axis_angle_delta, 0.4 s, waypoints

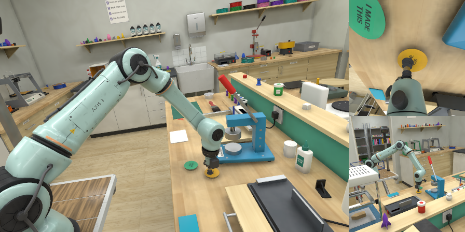R 723 273 868, -11 -1 -99, 94 31 -10, 0. Camera 605 -379 1423, 1 92 -39, 99 -7 -13

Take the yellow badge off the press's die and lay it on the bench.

position: 0.0 0.0 0.0; rotation: -0.07 1.00 0.02 0.1; gripper: 4.0
